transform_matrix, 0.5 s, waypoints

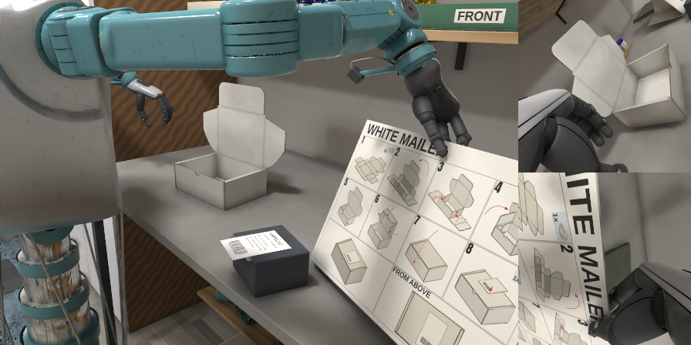R 436 -645 1090, -53 -58 -62, 84 -25 -48, 0, tips 16 40 124, 21 52 126, 2 50 125. L 405 254 973, 12 -12 -99, -70 70 -17, 35, tips 15 -22 124, 21 -72 125, 4 -72 125. Base. Camera -176 -942 1269, 60 72 -33, 77 -64 2
right matrix: -0.120 0.840 -0.529 0.436 0.776 -0.253 -0.577 -0.645 -0.619 -0.480 -0.622 1.090; gripper: 0.000; thumb: 0.016 0.040 0.124; index: 0.021 0.052 0.126; middle: 0.002 0.050 0.125
left matrix: -0.707 -0.697 0.121 0.405 -0.707 0.697 -0.122 0.254 0.001 -0.172 -0.985 0.973; gripper: 0.035; thumb: 0.015 -0.022 0.124; index: 0.021 -0.072 0.125; middle: 0.004 -0.072 0.125
base: 0.000 0.000 0.000

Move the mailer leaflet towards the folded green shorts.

right matrix: -0.122 0.840 -0.528 0.412 0.775 -0.252 -0.580 -0.721 -0.620 -0.480 -0.621 1.091; thumb: 0.018 0.079 0.100; index: 0.018 0.022 0.108; middle: 0.005 0.039 0.118
left matrix: -0.707 -0.697 0.121 0.405 -0.707 0.696 -0.122 0.254 0.001 -0.172 -0.985 0.973; gripper: 0.036; thumb: 0.016 -0.022 0.124
